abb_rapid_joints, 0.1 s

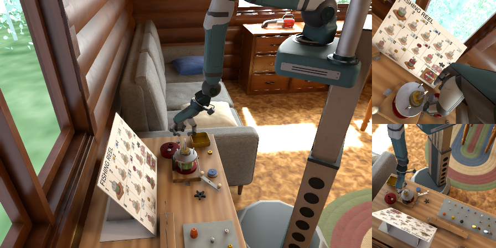R joints -39 69 109 -35 9, 428 330 174, -6 8 -100, 85 53 -1, 15, tips 17 25 106, 17 66 108, 6 43 75. Torso joints 961. Base. Camera -72 1126 839, 44 -72 -54, -86 -51 -1
MoveAbsJ [-39.5,68.7,109.5,-35.1,9.2], vmax, fine, tool0;
g_MoveTo 15.2;
Set_thumb [16.7,24.7,106.2];
Set_index [17.3,66.5,107.8];
Set_middle [6.4,43.4,74.6];
Set_torso [961.4];
Set_base [0.0,0.0,0.0];

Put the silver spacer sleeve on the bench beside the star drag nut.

MoveAbsJ [-40.2,73.3,106.1,-36.5,9.4], vmax, fine, tool0;
g_MoveTo 14.0;
Set_thumb [17.2,26.2,106.2];
Set_index [17.1,64.2,106.8];
Set_middle [6.4,43.4,74.5];
Set_base [0.1,0.0,0.0];
